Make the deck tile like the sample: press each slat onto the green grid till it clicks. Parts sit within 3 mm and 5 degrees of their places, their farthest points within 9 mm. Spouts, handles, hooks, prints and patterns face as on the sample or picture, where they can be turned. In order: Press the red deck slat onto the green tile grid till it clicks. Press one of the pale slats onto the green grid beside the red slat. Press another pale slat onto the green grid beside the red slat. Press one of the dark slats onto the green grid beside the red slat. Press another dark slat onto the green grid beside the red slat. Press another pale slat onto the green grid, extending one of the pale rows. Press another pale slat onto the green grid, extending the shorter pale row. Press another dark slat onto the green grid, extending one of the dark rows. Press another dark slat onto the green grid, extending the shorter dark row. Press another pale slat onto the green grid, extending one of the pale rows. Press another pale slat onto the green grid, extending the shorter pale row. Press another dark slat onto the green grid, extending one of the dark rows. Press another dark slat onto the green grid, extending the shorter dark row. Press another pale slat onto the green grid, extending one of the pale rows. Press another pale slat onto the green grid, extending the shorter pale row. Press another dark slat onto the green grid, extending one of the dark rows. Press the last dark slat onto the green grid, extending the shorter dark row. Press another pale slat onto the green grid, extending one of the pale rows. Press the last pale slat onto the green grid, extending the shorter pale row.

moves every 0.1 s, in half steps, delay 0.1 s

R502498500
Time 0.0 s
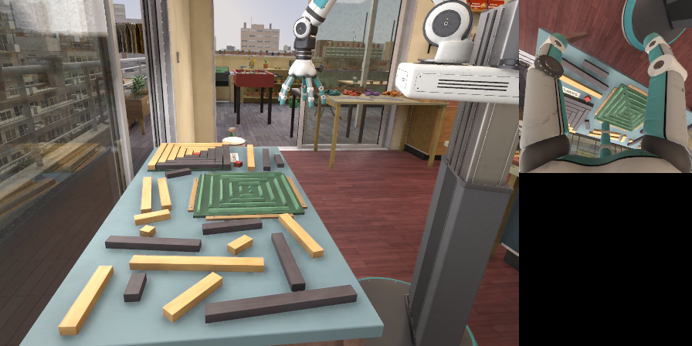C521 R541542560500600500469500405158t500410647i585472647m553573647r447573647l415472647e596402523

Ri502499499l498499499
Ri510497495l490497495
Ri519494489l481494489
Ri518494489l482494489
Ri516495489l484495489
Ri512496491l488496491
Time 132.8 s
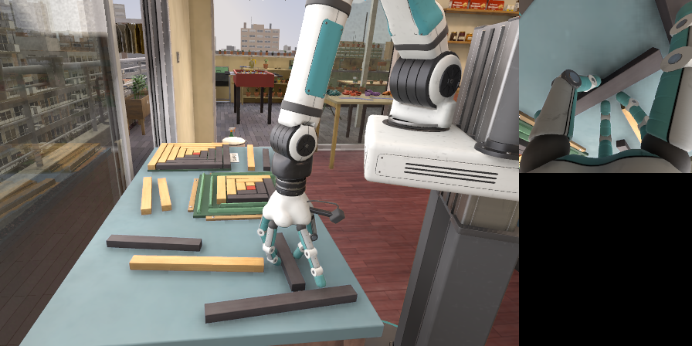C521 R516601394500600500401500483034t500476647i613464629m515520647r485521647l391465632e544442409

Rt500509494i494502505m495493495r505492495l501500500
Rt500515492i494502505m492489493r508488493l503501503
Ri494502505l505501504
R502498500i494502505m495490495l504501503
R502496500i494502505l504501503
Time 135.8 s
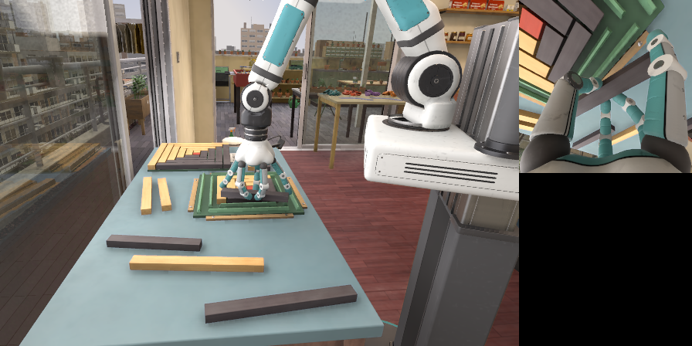C521 R498588445500600499488499401025t500479645i589471645m511516645r488516645l405469643e546436440

R488512538502472502500
R492520527500482502500
R497522516500490500500
R501522506
R504518501t500515492m500489496r500489495
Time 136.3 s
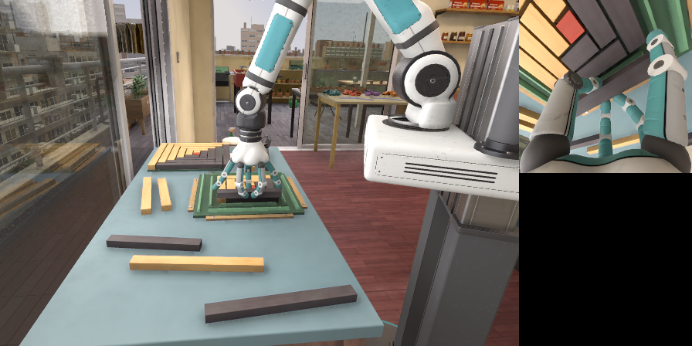C521 R495592454500600499511499401025t500479646i589471645m511516645r488516645l405469643e541440446

R502512500
hold
hold
hold
R502502502t500508496m500494498r500494498l498499499
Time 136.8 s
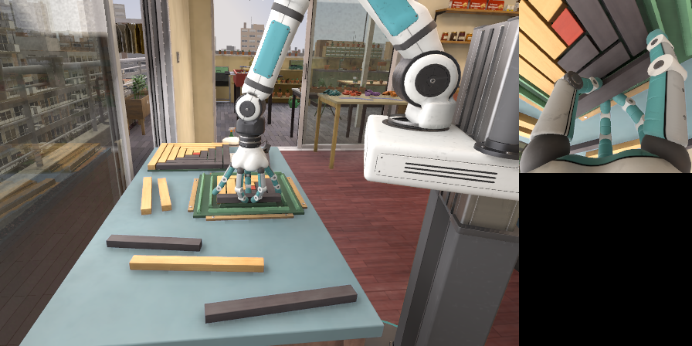C521 R495596454500600500511500401025t500479646i589471645m512516645r488516645l405469643e539442446

R499506504t500501500m500499500r500499500l499500500
R499504504t500499500m500501500r500501500
Rm501501500r499500500
Rt500499500r499500500
Rt500498500i502500499m502500499r498500499l498499499
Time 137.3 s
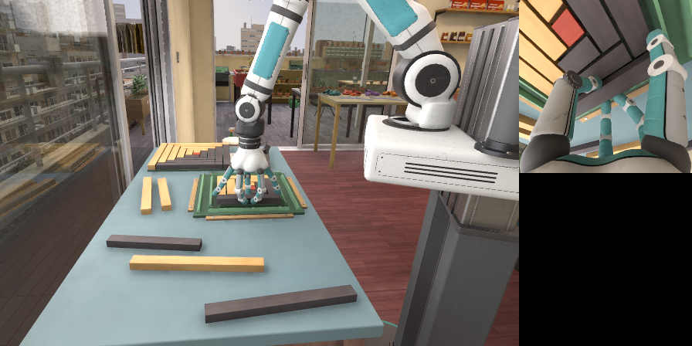C521 R494596455500600500511500401028t500478645i589471645m512519646r488518646l406470644e538442446

R503494496t500493501i506498497m505504500r496504500l495498497
R504490491t500487501i513496492m508509500r492509500l490497493
R505490477i516495489m507509501r493509501l487496490
R507494467t500495500i515495489m504505501r496506501
R507500469i511497492m501502501l494498495
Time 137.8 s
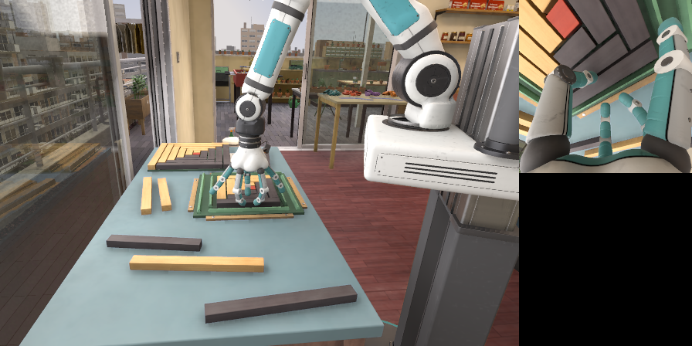C521 R495595451500600500511500401050t500466646i603466637m519526646r481526646l397467638e539441445

R506504479i507498494l496499497
R504514489l496499497
R503524496
R504534501t500500501i504499496l496498496
R502546498498498500500i504499496l496498496
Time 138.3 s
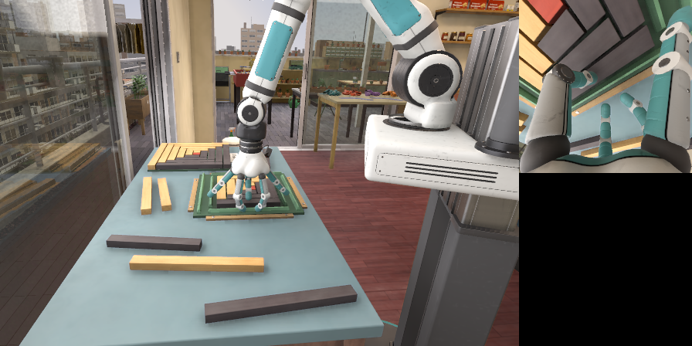C521 R495597447500600501511501401051t500467644i609465633m520527647r480527646l392465634e538442442

R503544496t500497504
R504542493t500495506
Rt500493507l496499496
Rt500492508
Rt500492509
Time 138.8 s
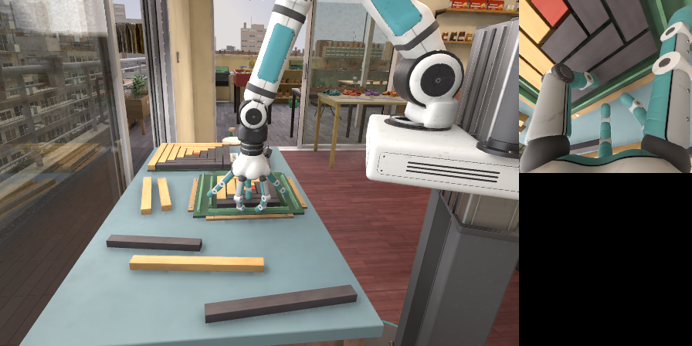C521 R495598448498600505513505401049t500470642i609465633m520527647r480527646l391464633e537443441

R502532492t500491509
R496502499500500500500t500489508m501502500r498502500
Rt500489507
Rt500490503r499501500
hold
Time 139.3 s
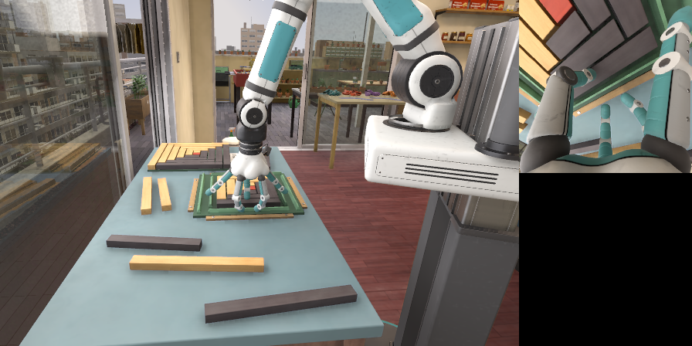C521 R494596447498600508512508401056t500463650i609465633m521529647r479529646l391465633e538442439

hold
Rt500494500
hold
Rt500494500
hold
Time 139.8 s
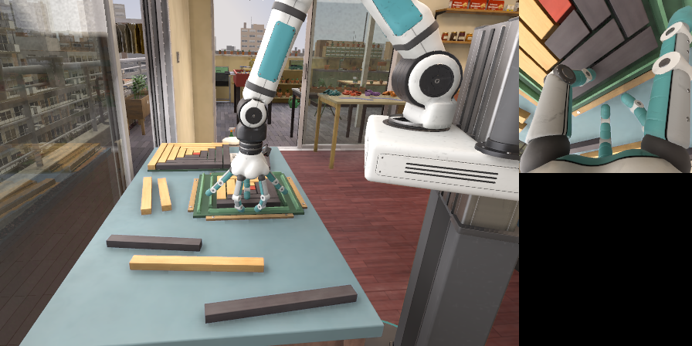C521 R494597447498600507513507401057t500463648i609465633m521529647r479529646l391465633e538442440

Rt500495501
hold
hold
R504502503t500496501
R504498503494500499500
R504490503494500499500
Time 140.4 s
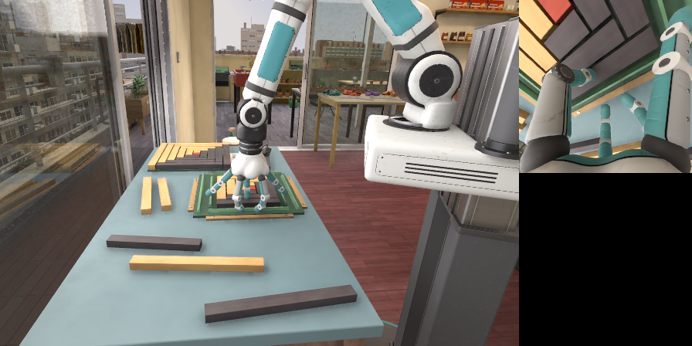C521 R494597447498600506513506401057t500462647i609465633m521529647r479529646l391465633e538442441

R500480502494500499500t500498500
R493474494494500499500t500503499
R482476486494502499500t500504499
R463482470494504499500t500504499
R444488456496504499500
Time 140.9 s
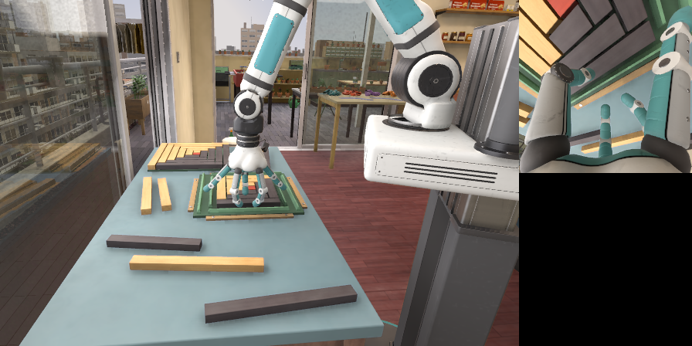C521 R492592446500600501512501401057t500462647i609465633m521529647r479529646l391465633e541440441

R435494448496506499500
R432496445498506500500
R430498443498506500500
R430498443498506500500
R430498443500506502500
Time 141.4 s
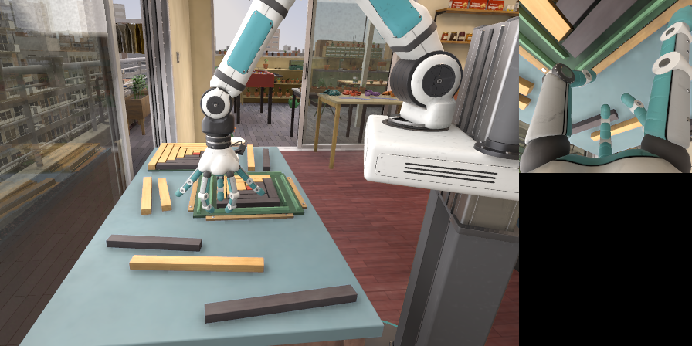C521 R472591429501600499506499400056t500464646i609465633m521529647r479529646l391465633e532447432

R430498443500508502500
R430498443500508502500
R430500444500506502500
R432502445500506502500
R435504448498506500500
